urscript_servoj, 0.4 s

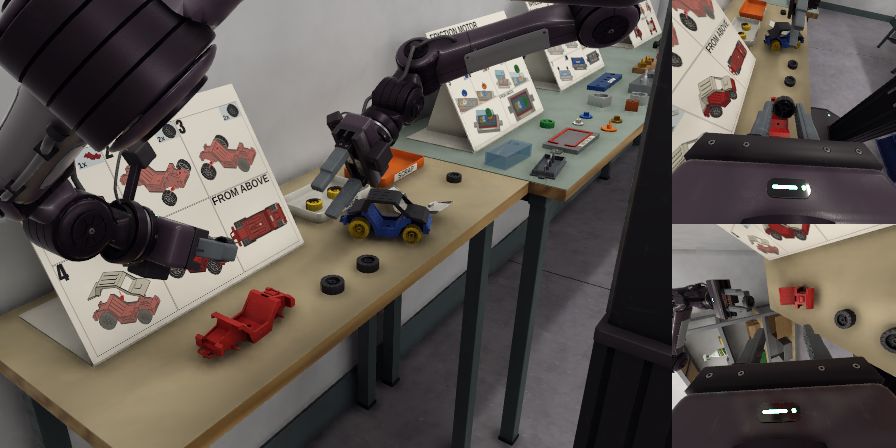R joints 9 34 -42 89 -52 5 96, 360 6 150, 0 87 -50, 3 -50 -87, 54. L joints 14 57 -42 79 -61 32 2, 372 215 152, 0 -86 -52, -100 -3 6, 31. Torso joints 916. Base. Camera -191 672 536, 56 -70 -45, -78 -62 -2
servoj([0.1648, 0.5953, -0.7331, 1.5608, -0.9155, 0.0870, 1.6678]) # right
rq_move(129) # right
servoj([0.2402, 0.9887, -0.7388, 1.3830, -1.0579, 0.5542, 0.0273]) # left
rq_move(182) # left
set_torso([0.916])
set_base([0.000, 0.000, 0.0000])

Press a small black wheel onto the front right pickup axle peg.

servoj([0.2150, 0.4409, -0.7426, 1.2541, -0.9768, 0.5851, 1.4916]) # right
servoj([0.3276, 0.7864, -0.8685, 1.1431, -1.1335, 0.9857, -0.2079]) # left
rq_move(220) # left
set_base([0.000, 0.000, -0.0002])
